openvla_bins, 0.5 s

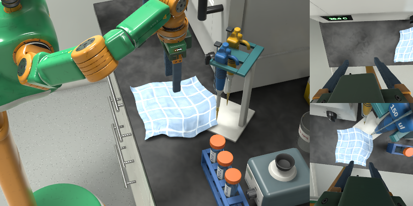R 42 -57 1225, 3 67 74, 30 70 -65, 47. L -39 -311 1459, 2 68 74, 31 69 -65, 80. Camera 1927, -2 -68 -74

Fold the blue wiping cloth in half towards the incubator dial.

140 203 160 133 144 128 78 128 128 128 128 128 128 255
